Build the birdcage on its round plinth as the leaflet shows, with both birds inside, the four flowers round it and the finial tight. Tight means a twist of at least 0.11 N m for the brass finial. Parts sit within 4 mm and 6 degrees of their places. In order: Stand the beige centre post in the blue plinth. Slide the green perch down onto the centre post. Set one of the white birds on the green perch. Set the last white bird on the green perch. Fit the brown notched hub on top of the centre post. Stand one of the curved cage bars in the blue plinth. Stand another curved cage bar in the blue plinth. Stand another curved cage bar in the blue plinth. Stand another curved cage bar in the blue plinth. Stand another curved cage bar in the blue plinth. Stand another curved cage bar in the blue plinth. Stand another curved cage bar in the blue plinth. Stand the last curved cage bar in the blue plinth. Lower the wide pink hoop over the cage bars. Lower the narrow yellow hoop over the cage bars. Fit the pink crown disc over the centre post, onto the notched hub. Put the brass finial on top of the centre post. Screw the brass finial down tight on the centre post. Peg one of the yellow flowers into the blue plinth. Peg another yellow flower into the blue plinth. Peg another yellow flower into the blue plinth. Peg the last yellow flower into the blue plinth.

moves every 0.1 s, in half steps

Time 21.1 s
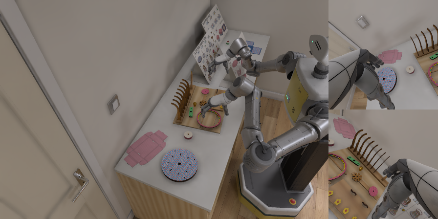C546 R574767587500600500400500507104t509490633i525612635m507613635r489613631e645784615 L550742472500600500600500493104t509510633i525388635m506387635r489387631e580713383

R502498498 L502498498
Ri499500500m500498500
Ri497500500m499479498r500489501
Ri494500500m498453484r499455493
Ri493500499m500442458r499437468
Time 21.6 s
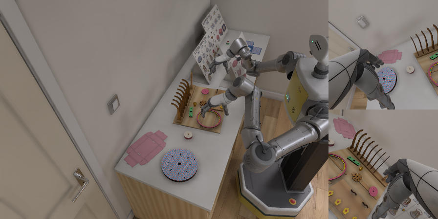C546 R574767587500600500400500507088t509490633i520612635m505576626r488582629e645784615 L550742471500600500600500493104t509510633i525388635m506387635r489387631e580713383

Rm501459454r500447443
Rm502483467r501476450
Rr501495477
Rm500499493r501499493
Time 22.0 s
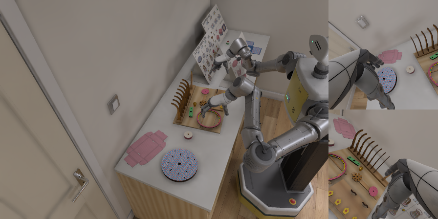C546 R574767587500600500400500507074t509490633i517612634m507548585r489543575e645784615 L550742471500600500600500493104t509510633i525388635m506387635r489387631e580713383

Rr500500497
Rt500503501i499495502m500500497
R502490500t501506501i499490502r500501498
R502480500t502509500i500487501e493480515
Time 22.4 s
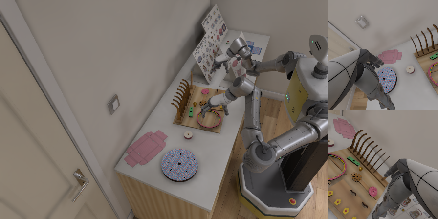C546 R574766587500600500400500507068t509493634i516607636m507547581r489543572e645784615 L550742471500600500600500493104t509510633i525388635m506387635r489387631e580713383

R502484500t502510500i500488500e495480516
R502492498t501510500i500491500
Rt502510500i500492500
Rt502510500i500491500
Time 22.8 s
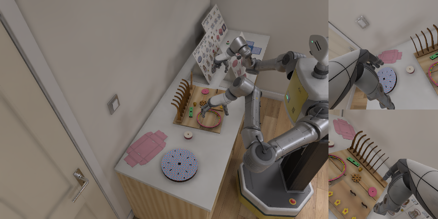C546 R574764587500600500400500507046t511507634i516592636m507547581r489544571e644781618 L550742471500600500600500493104t509510633i525388635m506387635r489387631e580713383

Rt502510500i500490500
Rt502510500i500490500
R502498500t502510500i500489500
R502494500t501509500i500489499e500494498 L504494500e500496500
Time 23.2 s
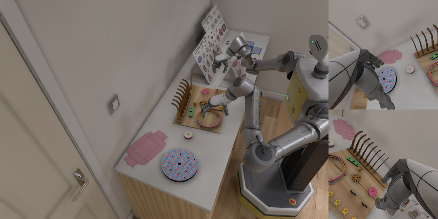C546 R574764587500600500400500507027t513520634i516579636m507547581r489544571e644782618 L550742471500600500600500493104t509510633i525388635m506387635r489387631e580713383

R502480498t501507500i500494499e500482498 L504480500e500484500
R502462498t501507500i500495500e498466500 L502464498e500468500
R504450498t499500500i500497500m500500499e494456500 L502452498e500458500
R504444498t501511498i502485497m500500497r500500498e490450503 L504444498e500454502
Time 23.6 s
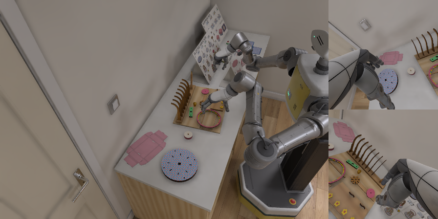C546 R574755587500600500400500507018t514525634i517572635m507547580r489544571e644775618 L550733471500600500600500493104t509510633i525388635m506387635r489387631e580706383

R502450500t500501500i500499500m500499500r501500500e494454500 L504450498e500458502
R502456500t500503501i499502501m500500501r500500501e498458500 L502456498e500460500
R502460498t500507499i500495499m500500499r500500499e500460500 L502460500e500462500
R502468498t500501500i499503500m500500499r500500499e506466498 L502470498e500468500
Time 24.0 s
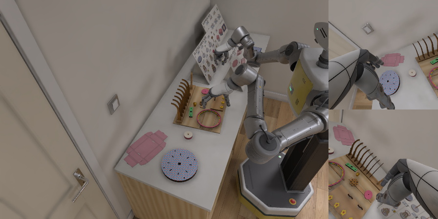C546 R574746587500600500400500507007t516533634i517566634m507547579r489544570e643765618 L550723472500600500600500493104t509510633i525388635m506387635r489387631e580696383

Ri500503500m500500501r500500501e508482495 L502486498e500484500
Ri499506501
R502498498r500500501
hold
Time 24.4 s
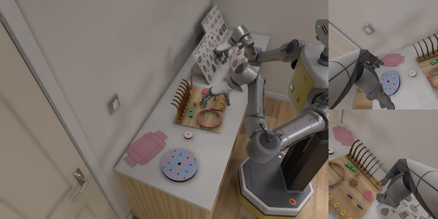C546 R574745587500600500400500507013t515530634i516571635m507547581r489544572e645763617 L550723471500600500600500493104t509510633i525388635m506387635r489387631e580694383

hold
L501496488500498500500
L496496476500494500500
L491498459500490500500
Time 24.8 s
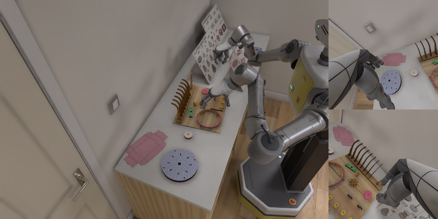C546 R574745587500600500400500507013t515530634i516571635m507547581r489544571e644763617 L549723468500600500600500496104t509510633i525388635m506387635r489387631e581694381

L485498445500486500500
L484498431500484502500
L486498425500482502500
L488500423500482500500
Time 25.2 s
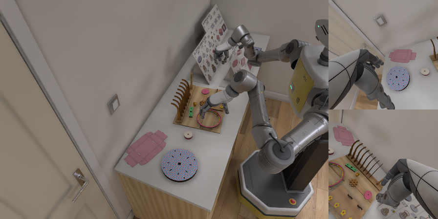C546 R574745587500600500400500507013t515530634i516571635m507547581r489544571e644763617 L545723455500600500600500507104t509510633i525388635m506387635r489387631e588694371

L490498423500482500500
L492498428500482500500
L495498438498484500500
L498498456498490500500
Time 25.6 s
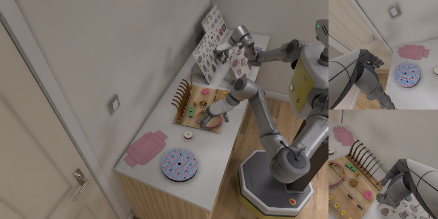C546 R574745587500600500400500507013t515530634i516571635m507547581r489544571e644763617 L543723438500600500598500521104t509510633i525388635m506387635r489387631e596693362

L502498472500494500500
L503498486
hold
L502498500
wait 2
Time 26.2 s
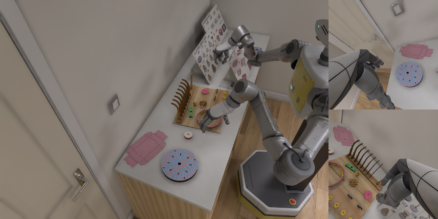C546 R574745587500600500400500507013t515530634i516571635m507547581r489544571e644763617 L543723436500600500597500523104t509510633i525388635m506387635r489387631e599693359

hold
hold
L504498500
hold
L504498498
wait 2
B501502500
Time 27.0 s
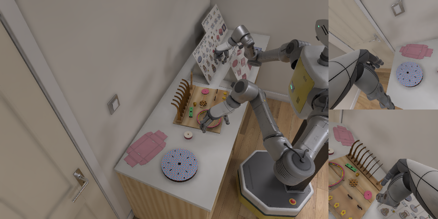C546 R574745587500600500400500507013t515530634i516571635m507547581r489544571e644763617 L543723436500600500597500523104t509510633i525388635m506387635r489387631e599693359

B502509500
L502498498 B504518500
B506527500
B508536500
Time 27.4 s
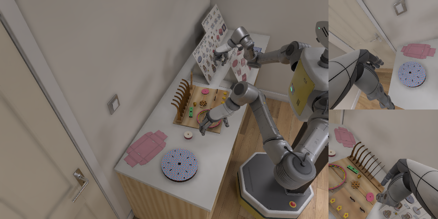C546 R572745581500600499400500507013t515530634i516571635m507547581r489544571e642762610 L541722429500600500597500523104t509510633i525388635m506387635r489387631e597693352

B510544500
B512550500
B513555500
B514560500
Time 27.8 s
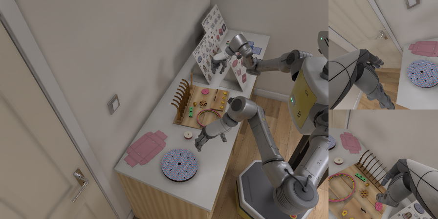C546 R565745559500600500400500507013t515530634i516571635m507547581r489544571e635763589 L534722407500600500597500523104t509510633i525388635m506387635r489387631e590693331

B515564500
B516566500
B516566500
B515565500
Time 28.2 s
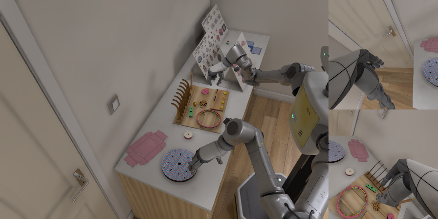C546 R556745530500600500400500507013t515530634i516571635m507547581r489544571e627763561 L525722379500600500597500523104t509510633i525388635m506387635r489387631e581693303

B514562500
B514558500
B512553500
B511547500
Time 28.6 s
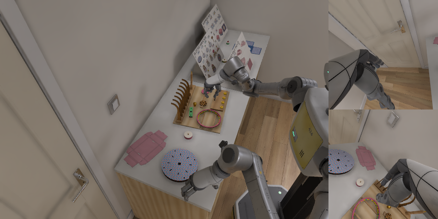C546 R548745505500600500400500507013t515530634i516571635m507547581r489544571e619763535 L517723353500600501597500523104t509510633i525388635m506387635r489387631e573693277

B509540500
B507532500
B506523500
B504513500
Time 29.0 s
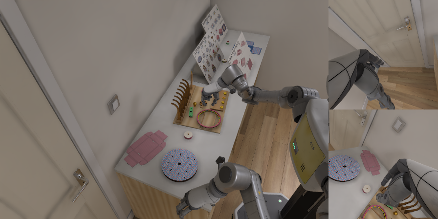C546 R544745491500600500400500507013t515530634i516571635m507547581r489544571e615763521 L513723339500600501597500523104t509510633i525388635m506387635r489387631e569693263

hold
hold
hold
hold
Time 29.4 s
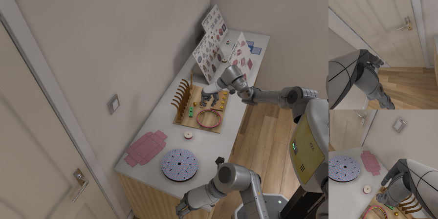C546 R544745490500600500400500507013t515530634i516571635m507547581r489544571e614763520 L513722339500600500597500523104t509510633i525388635m506387635r489387631e568693262

hold
hold
hold
hold
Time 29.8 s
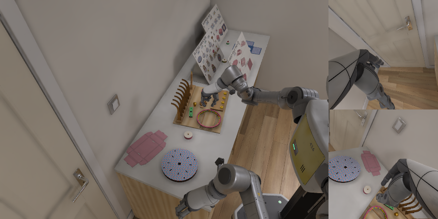C546 R543745490500600500400500507013t515530634i516571635m507547581r489544571e614763520 L512723338500600500597500523104t509510633i525388635m506387635r489387631e568693262

hold
B505498500
B516494500
B527490500
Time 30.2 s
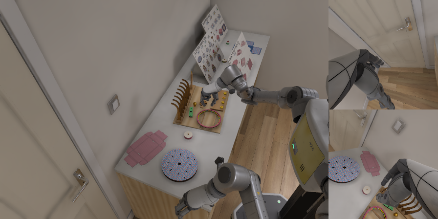C546 R542744491500600500400500507013t515530634i516571635m507547581r489544571e611763522 L511722339500600501597500523104t509510633i525388635m506387635r489387631e565693263

B532488500
B530489500
B520492500
hold
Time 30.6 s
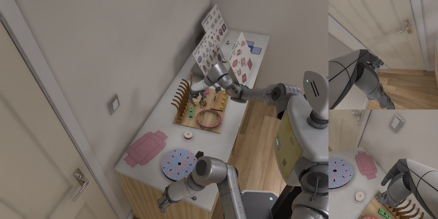C546 R527746497501600499400501507013t515530634i516571635m507547581r489544571e599763527 L496723346501600500597499523104t509510633i525388635m506387635r489387631e554693269

hold
hold
hold
hold
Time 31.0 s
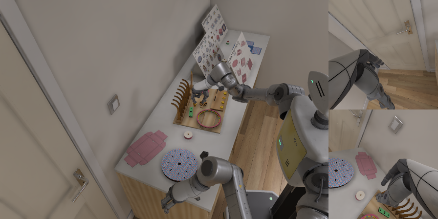C546 R530745496500600500400500507013t515530634i516571635m507547581r489544571e600763527 L499722345500600500597500523104t509510633i525388635m506387635r489387631e554693269

hold
hold
hold
hold
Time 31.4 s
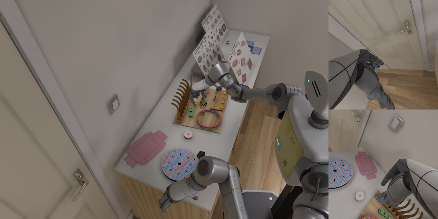C546 R529745497500600500400500507013t515530634i516571635m507547581r489544571e599763527 L498722345500600500597500523104t509510633i525388635m506387635r489387631e554693269

hold
R498500500
R495504506500500498500
R488510519500498496500e507492509
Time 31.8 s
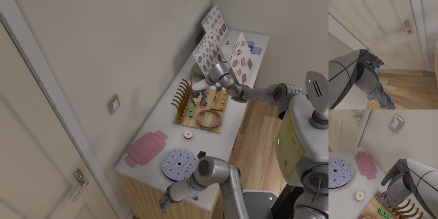C546 R528745497500600500400501507013t515530634i516571635m507547581r489544571e599762527 L498722345500600500597500523104t509510633i525388635m506387635r489387631e554693269

R477520536497496492500e516486519
R468530555497496490500e520480524
R462540573497498490500e527474530
R460548594495500490500e531468534
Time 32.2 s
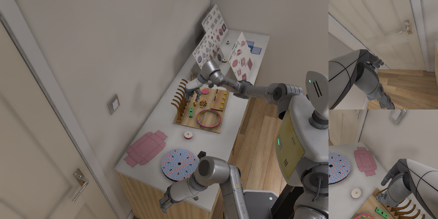C546 R521752508509600498400509504013t515530634i516571635m507547581r489544571e604758532 L498722345500600500597500523104t509510633i525388635m506387635r489387631e554693269

R461552616493502493500e535464537
R469556637494504497500e539458539
R481554656494508500500e539454537
R494550671496512504500e539450535
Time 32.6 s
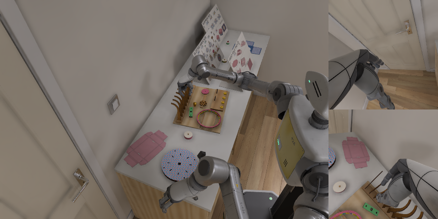C546 R514765537514599491401515506013t515530634i516571635m507547581r489544571e612748541 L498722345500600500597500523104t509510633i525388635m506387635r489387631e554693269

R509542682500516506500e537446533
R525530685505518510500e535448529
R537518678509520511500e532452523
R546508665513520513500e528458520
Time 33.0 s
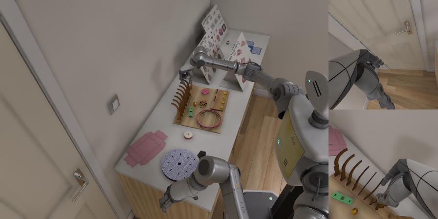C546 R518772577508599490402510519013t515530634i516571635m507547581r489544571e619736547 L498722346500600500597500523104t509510633i525388635m506387635r489387631e554693269

R548498647515518511500e523462514
R548492618513516509500e519468510
R539490587511514507500e511474509
R527492554508508505500
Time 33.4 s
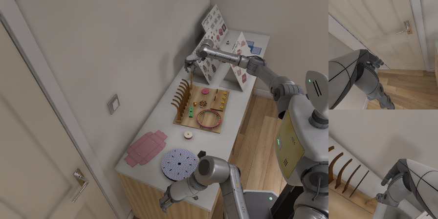C546 R527772604501600497405502531013t515530634i516571635m507547581r489544571e623729550 L498722346500600500597500523104t509510633i525388635m506387635r489387631e554693269

R514494523506504503500
hold
R502496498502500500500
hold
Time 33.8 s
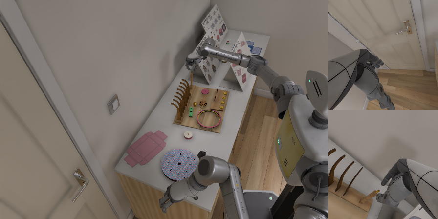C546 R528772608500600500405500532013t515530634i516571635m507547581r489544571e624728551 L498722345500600500597500523104t509510633i525388635m506387635r489387631e554693269

hold
R502506496
R502520496
R502532498
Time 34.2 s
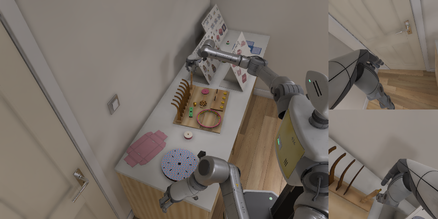C546 R528774607500600500405500532013t515530634i516571635m507547581r489544571e624730550 L498722345500600500597500523104t509510633i525388635m506387635r489387631e554693269

R502538498
R502536498502502500500
R502526498
R502514496
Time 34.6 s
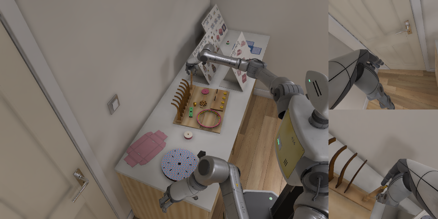C546 R528782608500600500406500533013t515530634i516571635m507547581r489544571e623734549 L498722346500600500597500523104t509510633i525388635m506387635r489387631e554693269

hold
hold
hold
Rt501504500i500497500
Ri500496500
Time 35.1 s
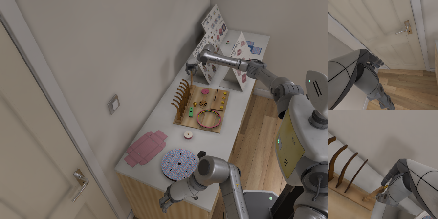C546 R528783607500600500406500533011t515532634i516570635m507547581r489544571e623734549 L498722345500600500597500523104t509510633i525388635m506387635r489387631e554693269

Rt500504500i500496500
Rt500503500i500496500
Rt500503500i500496500
Rt501503500i501495500
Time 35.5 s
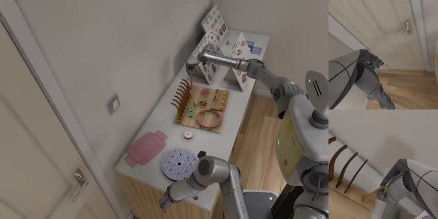C546 R528783607500600500406500533004t516536634i517565635m507547581r489544571e623734549 L498722345500600500597500523104t509510633i525388635m506387635r489387631e554693269

Rt501503500i501495500
Rt501503500i501495500
Rt499500500i500499500
Rt501507498i501493497m500500498r500500499
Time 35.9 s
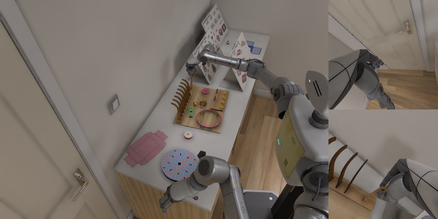C546 R528783607500600500406500533002t516536634i517562636m507547581r489544571e623734549 L498722345500600500597500523104t509510633i525388635m506387635r489387631e554693269

Rt501513496i502487495m500500496r500500497
Rt502517494i503485494
Rt501516494m500500497r500500497
Rt501516494i502485494m500500497r500500497
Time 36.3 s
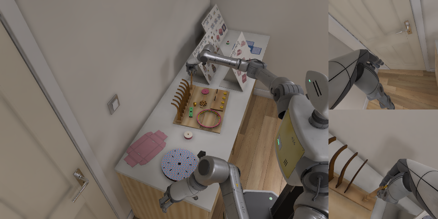C546 R528783607500600500406500533000t517539633i519561635m507547576r489544568e623734549 L498722346500600500597500523104t509510633i525388635m506387635r489387631e554693269

R504490498t501515495i501484494m500500497r500500497
R504482498t501515495m500500497r500500497
R502476498t502516495m500500497r500501497
R502476498t502516495m500500497r500501497
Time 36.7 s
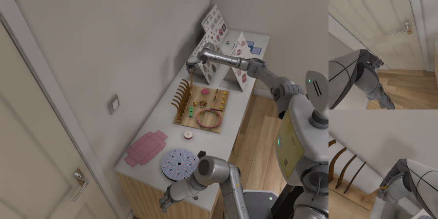C546 R528779607500600501406500533000t517538634i517561635m507547572r489544564e624733549 L498722345500600500597500523104t509510633i525388635m506387635r489387631e554693269

R502476498t502516495i503485494m500500497r500501497
R502478498t502516494m500500497
R502484498t502516494m500501497r500501498
Rt501516495
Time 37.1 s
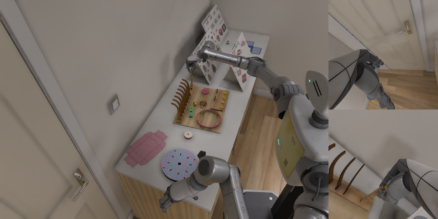C546 R528776608500600501406500533000t517538634i518561635m507548569r489545561e624731550 L498722345500600500597500523104t509510633i525388635m506387635r489387631e554693269

Rt502516495r500502499
Rt502516495
Rt502516494
Rt502516494
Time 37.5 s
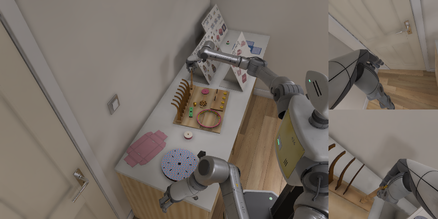C546 R528776608500600500406500533000t517538634i518561635m507548568r489547560e624731550 L498722346500600500597500523104t509510633i525388635m506387635r489387631e554693269

R504496496t502516494
R504494496t502515495
R504494496t502515495
hold
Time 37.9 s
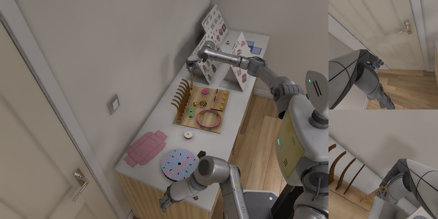C546 R528776607500600501406500533000t517538634i518561635m507548568r489547560e624731550 L498722345500600500597500523104t509510633i525388635m506387635r489387631e554693269

R504496498
hold
R502492498
R502478498
R502458498
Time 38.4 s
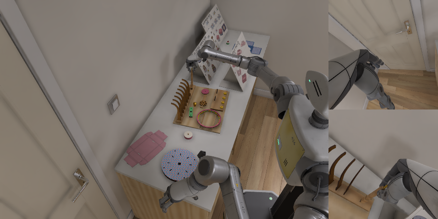C546 R528774607500600501406500533000t517538634i518561635m507548568r489547560e624730550 L498722346500600500597500523104t509510633i525388635m506387635r489387631e554693269

R504432498500498500500
R504410496
R502398496500498500500
R502392496500496500500
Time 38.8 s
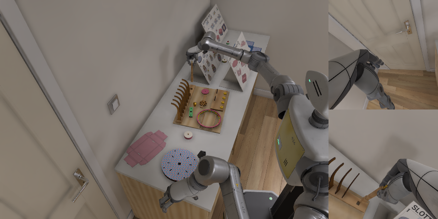C546 R528759607500600501405500532000t517538634i518561635m507548568r489547560e624721552 L498722346500600500597500523104t509510633i525388635m506387635r489387631e554693269

R501390490
R500394478498498500500
R494412448498496500500
R490436423e514470503
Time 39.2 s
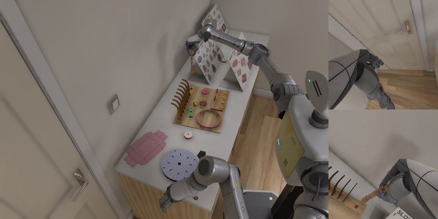C546 R527735602500600500404500529000t517538634i518561635m507548568r489547560e624711554 L498722346500600500597500523104t509510633i525388635m506387635r489387631e554693269

R488474405500498500500e518492503
R485502395498496500500
R485522393498496500500
R483528395
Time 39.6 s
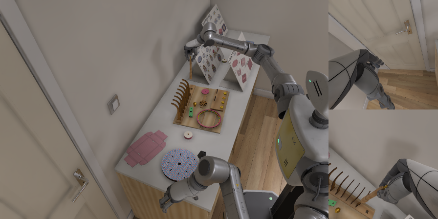C546 R523733580500600501404500527000t517538634i518561635m507548568r489547560e629712554 L498722345500600500597500523104t509510633i525388635m506387635r489387631e554693269

R483530395498496500500
R485530393
R485528393498496502500
R485528395
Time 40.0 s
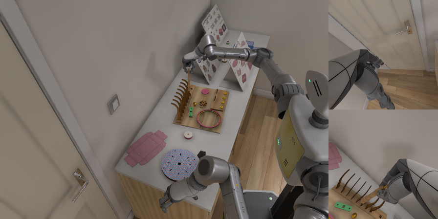C546 R520739560500600501403500526000t517538634i518561635m507548568r489547560e629717553 L498722346500600500597500523104t509510633i525388635m506387635r489387631e554693269

R485530395498496500500
R483528395498496500500
R483528395498496500500
R483528395
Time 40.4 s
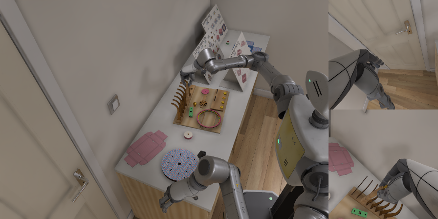C546 R516746537500600501403499523000t517538634i518561635m507548568r489547560e623722552 L498722345500600500597500523104t509510633i525388635m506387635r489387631e554693269

R486528397498496500500
R486526397
R485526395498496502500
R485528395
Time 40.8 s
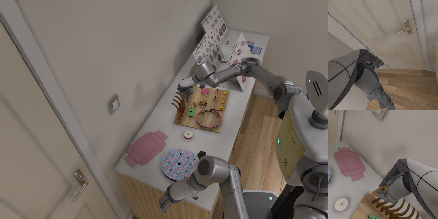C546 R511753511499600500402499521000t517538634i518561635m507548568r489547560e611730548 L498722345500600500597500523104t509510633i525388635m506387635r489387631e554693269

R484528397500496500500
R484528397498496500500t504516494
R485528395498496500500
R485528395
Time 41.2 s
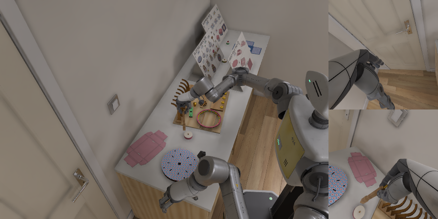C546 R508759491499600500402499519000t517539634i518561635m507548568r489547560e596740540 L498722345500600500597500523104t509510633i525388635m506387635r489387631e554693269

R484528397500496502500
R484528397
R486528397498496500500
R486528399498496500500
